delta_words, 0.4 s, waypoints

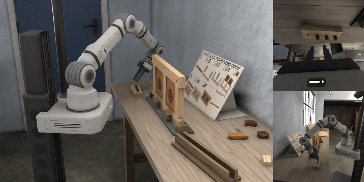R -20 652 2085, -60 77 -21, 34 0 -94, 30. Base. Camera 739, -1 33 94, 100 2 0

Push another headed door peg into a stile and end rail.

R right 2 down 37 away 1 tipaway 0 B500500500
